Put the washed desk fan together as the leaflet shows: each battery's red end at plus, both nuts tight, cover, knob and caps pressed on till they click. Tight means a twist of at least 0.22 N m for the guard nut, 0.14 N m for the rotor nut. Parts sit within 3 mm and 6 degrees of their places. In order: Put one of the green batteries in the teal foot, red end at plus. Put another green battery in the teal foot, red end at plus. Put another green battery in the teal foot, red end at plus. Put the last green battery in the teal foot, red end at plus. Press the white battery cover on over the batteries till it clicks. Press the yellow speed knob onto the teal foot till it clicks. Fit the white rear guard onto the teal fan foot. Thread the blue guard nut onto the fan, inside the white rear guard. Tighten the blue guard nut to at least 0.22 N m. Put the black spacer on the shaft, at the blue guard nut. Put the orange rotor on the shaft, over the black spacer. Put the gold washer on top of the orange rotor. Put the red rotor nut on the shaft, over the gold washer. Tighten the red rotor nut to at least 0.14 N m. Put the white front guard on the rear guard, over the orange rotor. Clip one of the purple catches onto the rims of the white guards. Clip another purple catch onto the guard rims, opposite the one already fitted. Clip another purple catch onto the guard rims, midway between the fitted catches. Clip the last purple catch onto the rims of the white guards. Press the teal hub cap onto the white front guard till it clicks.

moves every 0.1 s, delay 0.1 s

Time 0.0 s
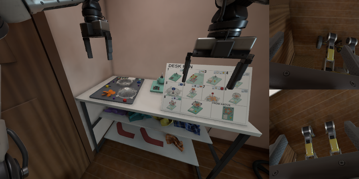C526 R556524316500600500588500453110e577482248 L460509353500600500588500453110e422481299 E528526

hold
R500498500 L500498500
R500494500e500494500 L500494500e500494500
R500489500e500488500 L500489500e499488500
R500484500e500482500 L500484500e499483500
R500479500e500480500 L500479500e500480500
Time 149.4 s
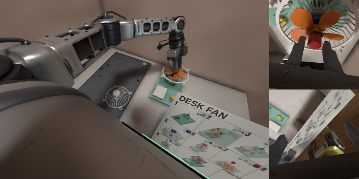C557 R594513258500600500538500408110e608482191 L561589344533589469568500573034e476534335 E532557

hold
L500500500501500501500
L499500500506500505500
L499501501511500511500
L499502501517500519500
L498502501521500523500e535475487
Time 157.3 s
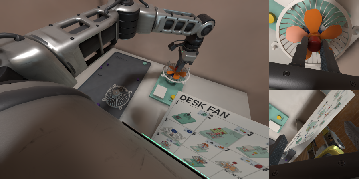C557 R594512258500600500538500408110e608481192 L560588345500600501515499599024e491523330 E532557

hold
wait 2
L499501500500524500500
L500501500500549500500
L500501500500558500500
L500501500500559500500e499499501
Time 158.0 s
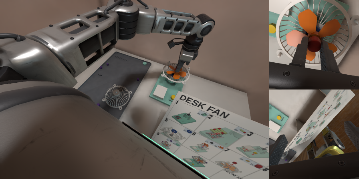C557 R594512258500600500538500408110e608481192 L560588345500600501548499588024e490524330 E532557

L500501500500559500500
L500501500500559500500
L500501500500559500500
L500501500500559501500e502501499
L500501500500559501500
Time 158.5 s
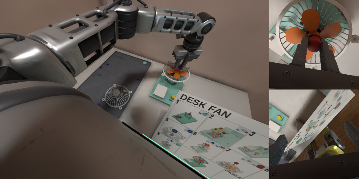C557 R594510258500600500538500408110e608481192 L560587345501600500600499497024e490523330 E532557

L500501500500559500500e500500500
L500501500500559500500
L500501500500559501500
L500501500500559500500e501500499
Re501498500 L500501500500559500500
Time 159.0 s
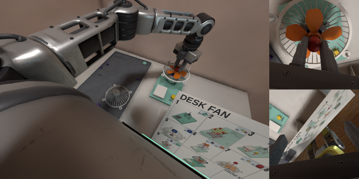C557 R594511258500600500538500408110e608481192 L560588345500600499543499410024e490524330 E532557

L500501500501558500500e500499500
L500501500500558500500
L500501500500559500500
L500501500500559500500
L500501500500559500500e499498500
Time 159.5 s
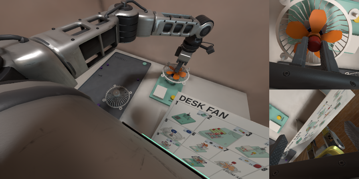C557 R594512258500600500538500408110e608482192 L560589345500600500440500420024e490526330 E532557

L500501500500559500500
L500501500500559500500
L500501500500559500500
L500501500500559500500e499498500
L500501500500559500500
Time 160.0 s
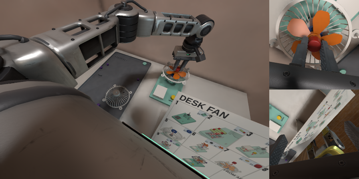C557 R594512258500600500538500408110e608481192 L560589345500600500402500517024e491526329 E532557

L500501500500559500500
L500501500500555500500
L500501500500535500500
hold
L499501500500502500500
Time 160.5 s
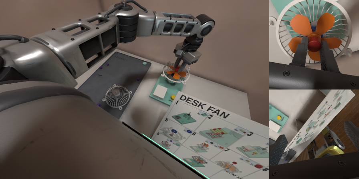C557 R594512258500600500538500408110e608481192 L560589345500600500457500590024e490526330 E532557

hold
hold
L500501500500500500510
hold
L500500500500495500500
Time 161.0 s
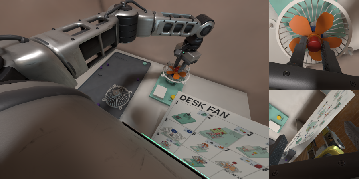C557 R594512258500600500538500408110e608481192 L560589345500600500459500591034e490526330 E532557

L500500500500475500500e500497500
L500500500500454500500
L500499500500443500500
L500499500500441500500e501499500
L500500500500441500500
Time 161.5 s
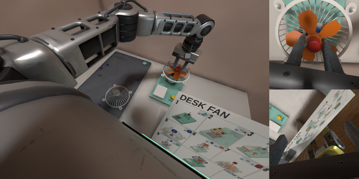C557 R594512258500600500538500408110e608481192 L560589345500600500416500554034e490526330 E532557

L500500500501441500500
L500500500500441500500e500498500
L500500500500441500500
L500500500500441500500
L500501500500441500500e500500500
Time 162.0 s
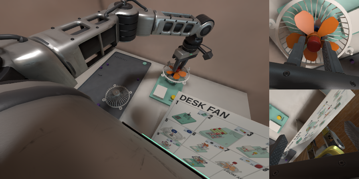C557 R594512258500600500538500408110e608481192 L560589345500600500420500440034e490526330 E532557

L500500500500441500500
L500499500500441500500
L500500500500442500500e501499500
L500500500500441500500
L500500500500441500500e500497500
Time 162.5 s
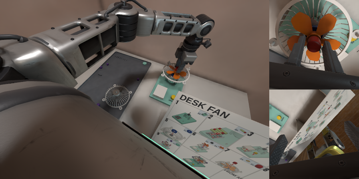C557 R594512258500600500538500408110e608481192 L560589345500600500505500400034e490525330 E532557

L500500500500441500500
L500500500500441499500
L500500499500441499500e498498501
L500500500500441500500
L500500500500442500500
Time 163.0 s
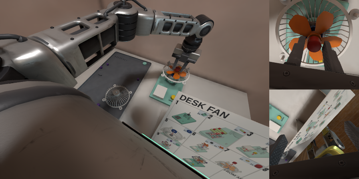C557 R594512258500600500538500408110e608481191 L560589345501600500591499460034e490525330 E532557

L500501500500442500500e500498500
L500500501500441500500
L500499500500441500500
L500499500500441500500
Re500501500 L500501500500441500500e500498500
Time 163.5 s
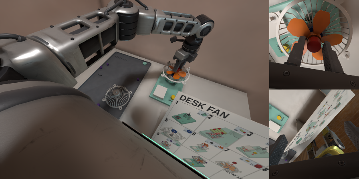C557 R594512258500600500538500408110e608481192 L560589345500600500578500563034e490524330 E532557

L500501500500445499500
L500500500500465500500
L500499500500487500466
hold
hold
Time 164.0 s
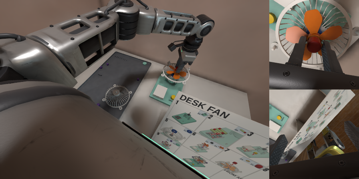C557 R594512258500600500538500408110e608481192 L560589345500600500514500599024e491524330 E532557

hold
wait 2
L500500500500525500500
L500500500500549500500e499499500
L500500500500558500500
L500500500500559500500
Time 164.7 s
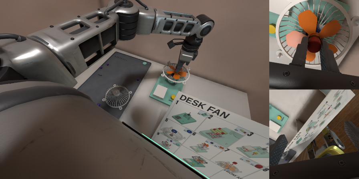C557 R594512258500600500538500408110e608481192 L560589345500600500548500588024e490524330 E532557

L500500500500559500500
L500500499500559500500e498498500
L500500499500559500500
L500500499500559500500
L500500499500559500500
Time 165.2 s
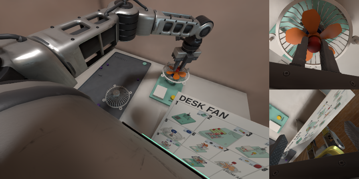C557 R594512258500600500538500408110e608482191 L560590345500600500600500498024e490525330 E532557

L500500499500559500500e499499500
L499500499500559500500
L499500499500559500500
L499500499500559501500
L499500500500559501500
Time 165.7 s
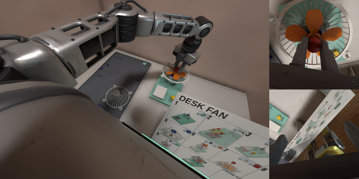C557 R594513258500600500538500408110e608482191 L560590345501600500533500406024e490526330 E532557

L499500500500559500500e501500501
L499500500500559500500
L499500500500559501500e501498499
L499500500500559501500
L499500500501559500500
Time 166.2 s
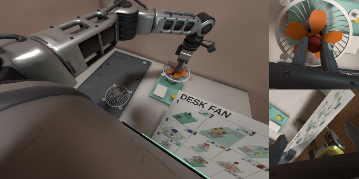C557 R594511258500600500538500408110e608481192 L560589345500600499440500420024e490525330 E532557

L499500500500559500500
L499500500500559500500e499499501
L499500500500559500500
L500500500500559500500
L500500500500559500500e501500500
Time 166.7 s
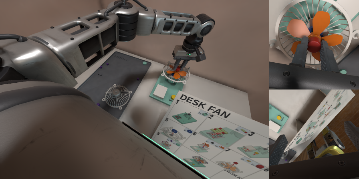C557 R594511258500600500538500408110e608481192 L560588345500600500402500518024e490525330 E532557

Re500497499 L500500500500559500500
L500500500500555500500
L500500500500534500500
L500500500500512500500
hold
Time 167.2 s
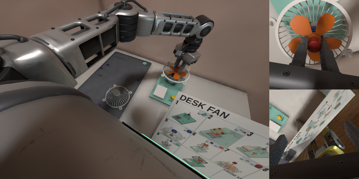C557 R594512258500600500538500408110e608481191 L560589345500600500458500591024e490526330 E532557

hold
L500500500500500500511
hold
hold
hold
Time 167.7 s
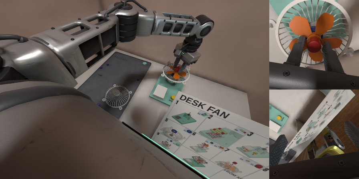C557 R594512258500600500538500408110e608481191 L560589345500600500459500591035e490526330 E532557

L500500500500496500500
L500500500500476500500
L500500500500454500500
L500500500500443500500
L500500500500441500500e501498500
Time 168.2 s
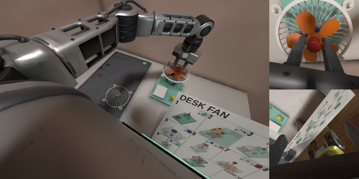C557 R594512258500600500538500408110e608481191 L560589345500600500416500554035e490526330 E532557

L500501500500441500500
L500500500500441500500
L500500500500441500500e501499500
L500500500500442500500
L500500500500442500500
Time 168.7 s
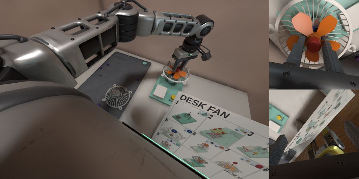C557 R594511258500600500538500408110e608481192 L560589345500600500408500460035e490525330 E532557

L499500500500441500500e499498500
L500500500500441500500
L500500500500441500500
L500501500500441500500e499500500
L500500500500441500500
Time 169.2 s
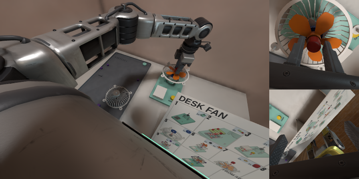C557 R594513258500600500538500408110e608482191 L560591345500600500494500400035e490527330 E532557

L500500500500441500500e500498500
L500500500500441500500
L500499500500442500500
L500499500500442499500e500496501
L500500500500441499500
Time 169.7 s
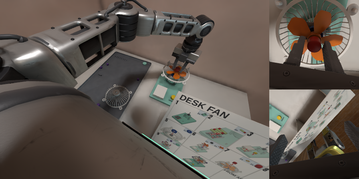C557 R594512258500600500538500408110e608481191 L560589345500600500591500458035e490525330 E532557

L500500500500441500500
L500501500499441500500
L500500500500441500500e500498500
L500500500500441500500
L500500500500441500500
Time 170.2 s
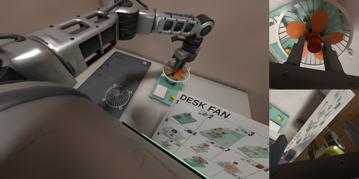C557 R594511258500600500538500408110e608480192 L560588345500600500585500553035e490523330 E532557

L500499500500441499500e500496501
L500500500500445500500
L500500500500466500500
L500501499500488500465
L500500500
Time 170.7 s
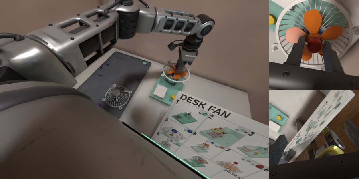C557 R594511258500600500538500408110e608481192 L560588345500600500515500599034e491523330 E532557

hold
hold
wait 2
L500500500500524500500
L500500500500549500500
L500500500500558500500e500501500
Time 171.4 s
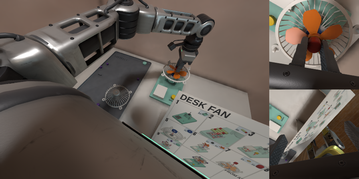C557 R594511258500600500538500408110e608481192 L560588345500600500528500596024e491523330 E532557

L500500500500558500500
L500500500500559500500
L500500500500559500500e499500500
L500500500500559500500
L500500499500559500500
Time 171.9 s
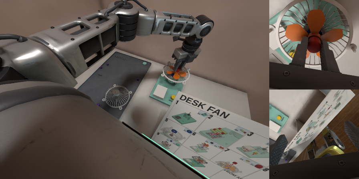C557 R594512258500600500538500408110e608481191 L560589345500600500598500519024e490525330 E532557

L500500499500559500500e498499500
L500500499500559500500
L500500500500559500500
L499500500500559500500
L499500500500559500500e500500501
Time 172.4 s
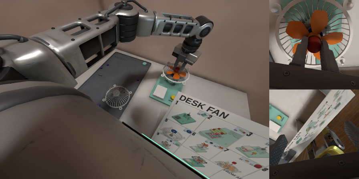C557 R594512258500600500538500408110e608481191 L560590345500600500562500421024e490526330 E532557

L499500500500559500500
L499500500500558500500
L499500500500558501500e501499499
L499500500500559501500
L499500500500559500500
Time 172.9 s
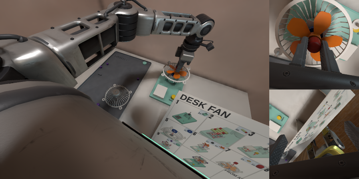C557 R594511258500600500538500408110e608481191 L560589345500600500449500414024e490526330 E532557

L499500500500559500500e499499500
Re500500500 L499500500500559501500
L499500500500559500500e500498500
L500500500500559500500
L500501500500559500500
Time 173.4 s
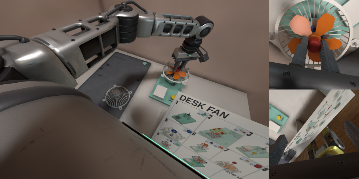C557 R594512258500600500538500408110e608481191 L560590345500600500400500496024e490526330 E532557

L500501500500559500500
L500501500501559500500
L500501500500555500500e499498501
L500500500500534500500
L500500500500512500500
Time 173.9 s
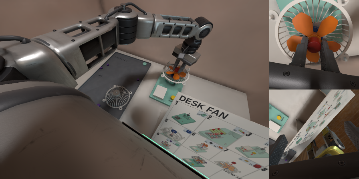C557 R594512258500600500538500408110e608481191 L560589345500600500449500586024e490526330 E532557

L500500500500502500500
hold
L500500500500500500510
hold
hold
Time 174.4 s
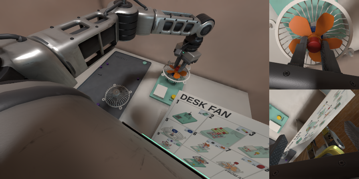C557 R594510258500600500538500408110e608480192 L560588345500600500459500591034e490525330 E532557

hold
L500500500500496500500
L500500500500476500500
L500500500500455500500
L500501500500445500500e501500500
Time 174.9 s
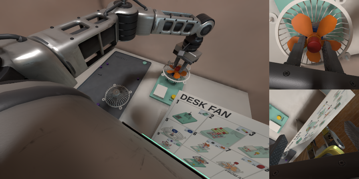C557 R594510258500600500538500408110e608481192 L560588345500600500438500578034e490525330 E532557

L500500500500443500500
L500499500500443500500
L500499500500443500500e501497499
L500501500500443500500
L500501500500443500500
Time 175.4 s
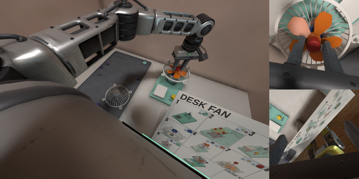C557 R594511258500600500538500408110e608482192 L560589345500600500401500484034e490526330 E532557

L500501500500443500500e499498500
L500499500500443500500
L500499500500443500500
L500500500500443500500e500497500
L500501500500442500500
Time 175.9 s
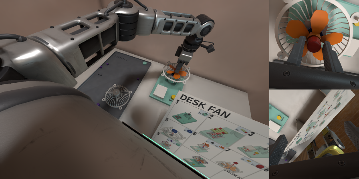C557 R594510258500600500538500408110e608481192 L560588345500600500476500403034e490523330 E532557

L500500500500443500500
L500499500500443500500
L500500500500443500500e500497500
L500500500500443499500
L500500500500443499500
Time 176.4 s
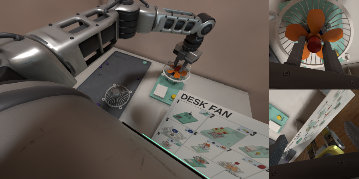C557 R594510258500600500538500408110e607480192 L560588345500600500566500425034e491523330 E532557

L500500500500443500500
L500500500500446500500e501497500
L500500500500466500500
L500500500500488500466
hold
